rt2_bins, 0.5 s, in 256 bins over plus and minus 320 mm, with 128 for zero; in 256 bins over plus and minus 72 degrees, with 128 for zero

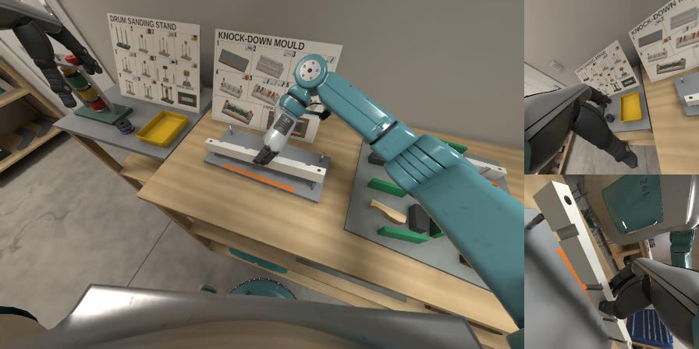R 484 26 918, 12 42 -90, -95 31 2, 18, tips 15 30 124, 21 62 125, 5 62 125. L 467 365 1121, 0 0 -100, -97 -25 0, 96, tips 15 12 123, 21 -106 124, 4 -106 125. Base. Camera 164 6 1292, 57 4 -82, 7 -100 0

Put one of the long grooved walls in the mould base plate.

0 128 128 133 128 128 128 248 128 128 128 128 128 128 128 128 128 128 128 128 128 128 128 0 128 128 128 128 128 128 128 128 128 128 128 128
